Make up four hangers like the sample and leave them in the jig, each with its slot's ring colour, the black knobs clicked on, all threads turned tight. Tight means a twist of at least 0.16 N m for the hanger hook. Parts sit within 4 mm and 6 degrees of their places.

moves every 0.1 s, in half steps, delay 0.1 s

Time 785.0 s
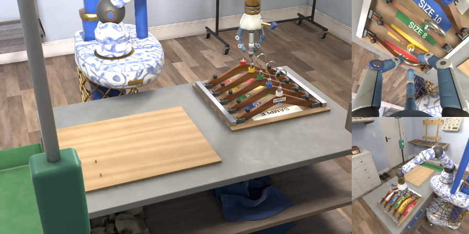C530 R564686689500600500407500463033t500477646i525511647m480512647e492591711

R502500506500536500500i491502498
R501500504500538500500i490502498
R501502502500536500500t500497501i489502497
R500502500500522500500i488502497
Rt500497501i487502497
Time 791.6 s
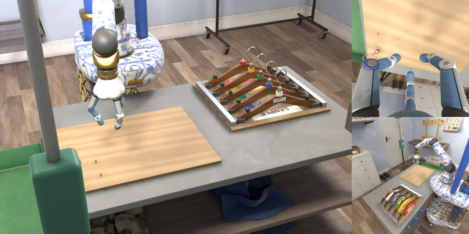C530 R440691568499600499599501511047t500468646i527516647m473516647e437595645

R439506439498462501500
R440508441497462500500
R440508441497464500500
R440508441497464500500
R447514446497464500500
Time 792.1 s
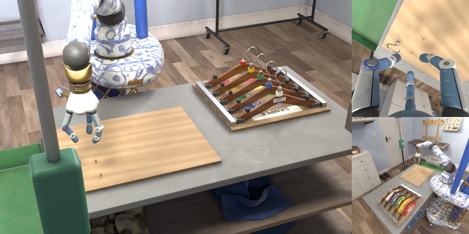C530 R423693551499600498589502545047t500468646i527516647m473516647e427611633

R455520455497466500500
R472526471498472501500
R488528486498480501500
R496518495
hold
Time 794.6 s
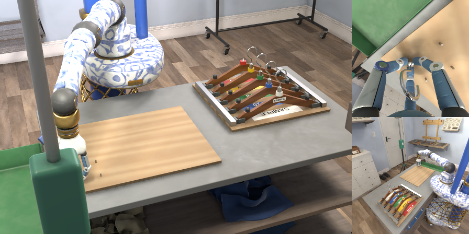C530 R414722544500600497574502567013t500486646i512507647m488507647e422643624

R518446521
R535462536m508495496
R553476554i492495495m509494495
R568486571t500507497i491494495m510494495
R573490577t500508496i490494495m511493494
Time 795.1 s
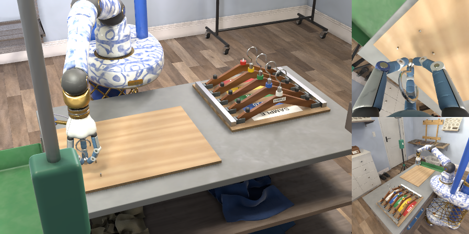C530 R424711553500600497574503567011t500487647i512507646m488507647e423620629

R573490580
R573490580
R574492578i489494494
R573492577
R573490577e541454538
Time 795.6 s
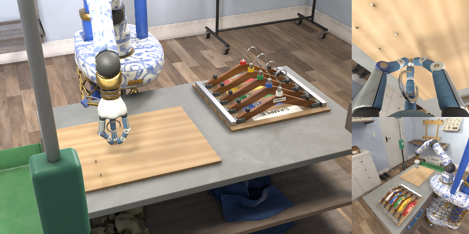C530 R442709573500600496574503567011t500487646i512507646m488506647e432599641

R571486578
R571486578
R570486580
R570484580
R569482578503498500500
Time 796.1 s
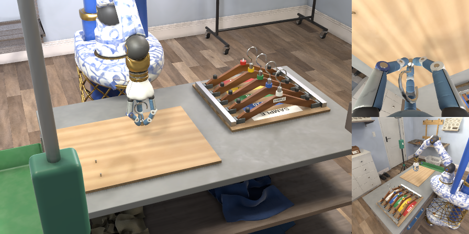C530 R463705594500600496574502567011t500487646i512507646m488506647e442587653

R569480578
R567480579503500500500
R564478579t500507497i492494496m509494495
R564476579t500508496i491494495m511493494
R564476582t500507496m509494495
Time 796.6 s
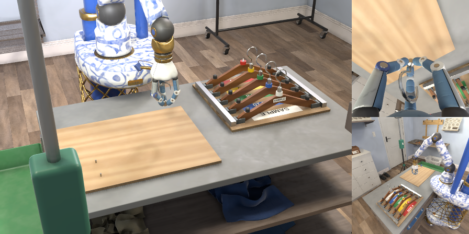C530 R483699619500600497574502567011t500487646i512507646m488506647e450579666

R564474582t500508496m510493494
R563474581i490494494m511493494
R563476581
R564478579i491494495m510494494
R567482579t500507497i492495496m509495495
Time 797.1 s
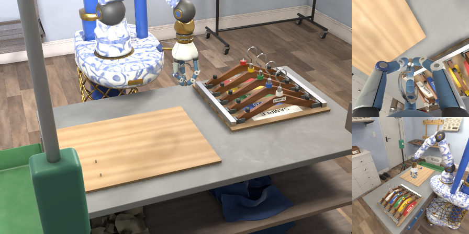C530 R502693642500600497574502567011t500487646i512507646m488506647e454574679

R567484579i493496496m508495496
R567486579t500506497
R570490580
R571494578503500500500i493496497
R570496577
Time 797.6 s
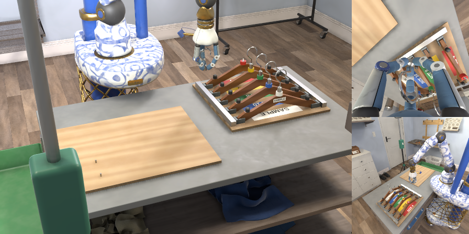C530 R521689664500600498574502567011t500487646i512507646m488506647e461574686

R570498577e543516521
R573500577
R573502577
R573504574
R573506577
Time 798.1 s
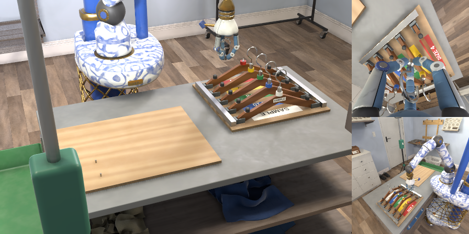C530 R541689685500600498574502567011t500487646i512507647m488506647e473579691

R572506575502498499500t500507497i492495495m509494495
R564506566t500508497i491494495m510494495
R553510554t500509496i490493494m511493494
R533522535t500508497i492495496m509494495
R516530515t500508496i490494495m510493494
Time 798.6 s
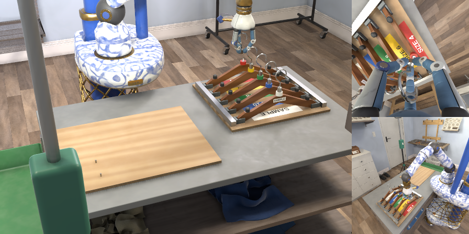C530 R558691703500600499573501568011t500487646i512507646m488506647e488588697

R505520503i492495495m509494495
Rt500506497i493496496m507495496
hold
hold
R500500500
hold
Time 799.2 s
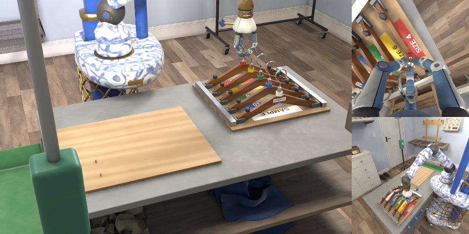C530 R560695705500600499573501568011t500487646i512507646m488506647e490591698

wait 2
R502504499494498500500
R503508500489498499500
R501510502
R500510500
R502508499
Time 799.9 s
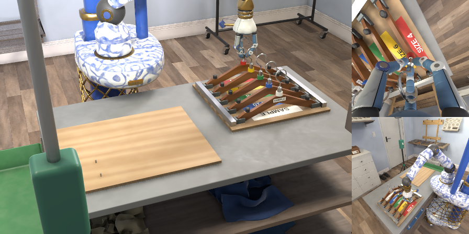C530 R561697705501600494573504569011t500487646i512507646m488506647e491592700

R500506500
hold
hold
R500500500i494495497m508495496
hold
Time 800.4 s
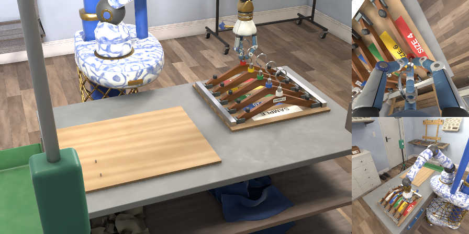C530 R561698705501600494573504569011t500487646i512507646m488506647e492592700

hold
R500502500
R500506500500502500500
R500504500506512500500
R500502500511530501500
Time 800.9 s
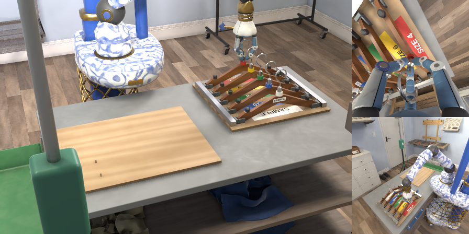C530 R561699705500600495574503567011t500487646i513507646m488506647e492593700

R499502498508564501500t500508496i491495496m509494495
R500502500503594500500t500509496i489495495m509493495
R498502501500606500500t500509495i488496494m509492494
R500502500499610498500i487497494m508492495
R501502502499610498500t500509496
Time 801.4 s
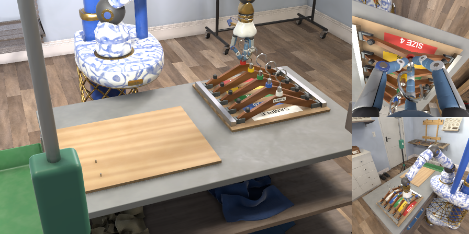C530 R560699705500600500600500498011t500487646i514505647m490507646e492592702

R501502502500608500500m508492495
R503502500500608500500
R503502500500610500500
R501502502499610498500e502502538
R501502502499608498500
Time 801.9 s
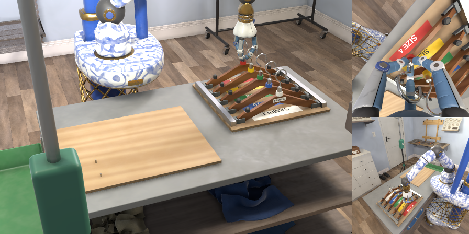C530 R560699704500600500548500413011t500487646i513506646m489506647e493592710

R501502502500608500500
R502502499500610500500i488497495m510491494
R500502500500610500500
R500502500500608500500
R500502500498608501500
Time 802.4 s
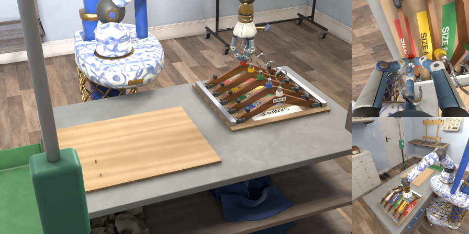C530 R561700705500600500449500414010t500488646i512507646m488505647e493593719

R500502500498610501500i488496494m511494494
R500502500500608500500
R500502500500604500500
R498502501498580501500e502514530
R498502501498552501500
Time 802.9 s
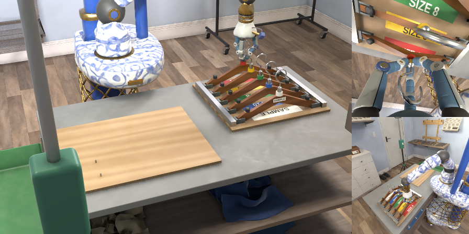C530 R561700705500600500400500497010t500488646i512507646m488505647e493596727

R500502500500526500500
hold
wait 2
R497502500500500500500t500504498i494498497m506497497
Rt500499500i499500500m501500500
Ri501500500m499500500
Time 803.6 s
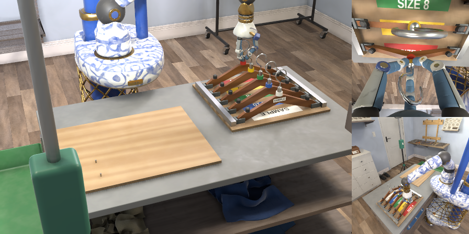C530 R561700705500600499401501515010t500488646i513507646m488506647e493597730

R500502500500490500500t500499500i501501500m498501500
R500500500500452500500t500498500i502501500m498501500
R500498500500412500500t500497500i502501500m497502500
R500498500500394500500i502501500
R499498498500392500500
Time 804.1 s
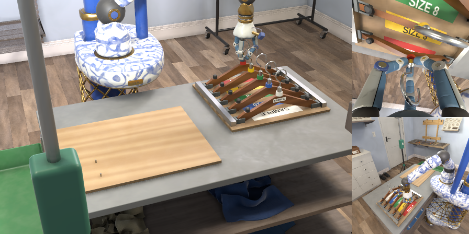C530 R561700705500600499402500479016t500485646i515509647m486507647e493596727

R499500498500392500500t500499500m499501500
R502500499500392500500t500499500
R500498500500392500500m500501500
R499498498503394500500t500499501
R499500498503394500500
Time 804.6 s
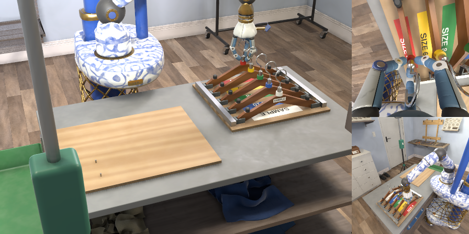C530 R561700705500600499469499405020t500483646i516509647m484508647e493593718

R500500500500392500500t500499500
R500500500500392500500
R500500500500392500500e500498476
R500500500500392500500
R498498501501392502500
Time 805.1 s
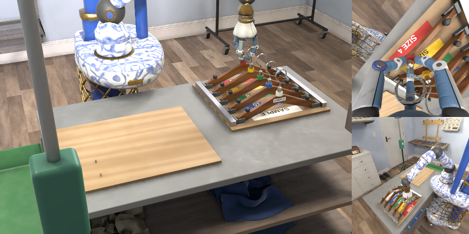C530 R561700704500600499567499425021t500482646i516509647m484509647e493592710

R499498498501392502500
R499500498501392502500
R500500500500392500500
R500500500502394499500
R500500500503394500500
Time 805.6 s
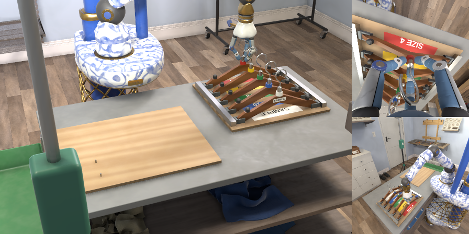C530 R561700705500600499598500520021t500482646i516509647m484509647e493592702

R500500500501392502500
R500500500500392500500
R499500498500392500500
R499500498500392500500
R500498500500392500500e499508477
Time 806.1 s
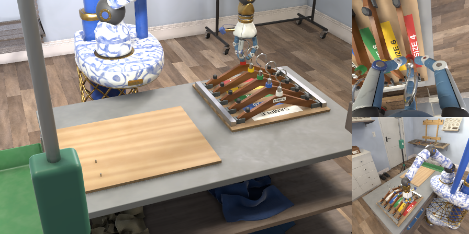C530 R560700705500600499532501595021t500482646i516509647m484509647e493594693

R500498500500392500500
R500500500501392502500
R499500498501394502500
R499500498502394499500
R500500500502392499500
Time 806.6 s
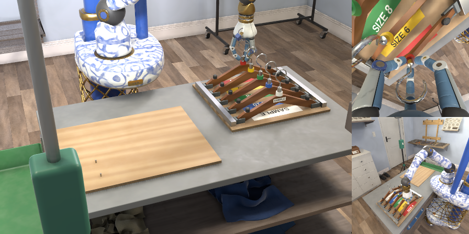C530 R561700705500600499434500575021t500482646i516509647m484509647e493598685

R500500500500392500500
R500500500500392500500
R500498500500398500500
R499500498500436500500
R500500500500476500500
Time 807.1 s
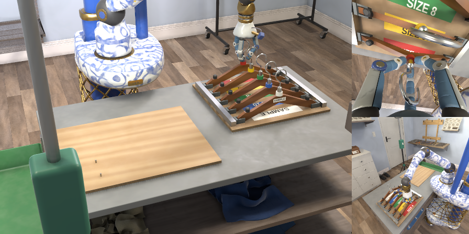C530 R561700705500600499402500483021t500482646i516509647m484509647e493602677

hold
hold
R500500500500498500500t500502500i497498500m503498500
Rt500505500i495497500m505497500
Rm505497500
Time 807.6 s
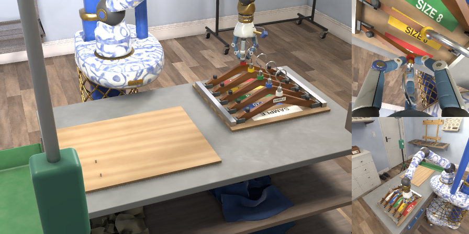C530 R561700705500600499404500471020t500482646i516509647m485509647e493603676

Rt500505500i495497499m506497499
R498500501500504500500t500501500i498499499m502499499
R500500500500516500500t500503498i494497497m506497496
R499500498500552500500t500506496i490495495m510494494
R500500500500590500500t500509495i488494493m512493493
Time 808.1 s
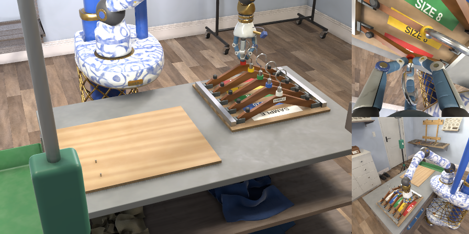C530 R561700705500600499403500476012t500486647i513507647m488507647e493603677

R500498500500606500500t500508496
R500498500500608500500m509492495
R500500500499608498500
R498500501499608498500m508491495
R500498500500608500500
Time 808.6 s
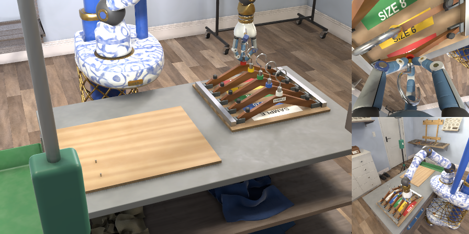C530 R561700704500600500419500558010t500486646i512506646m491507646e493598684

R500500500500608500500
R500500500500608500500
R498498501500608500500
R500500500498608501500
R500500500498608501500
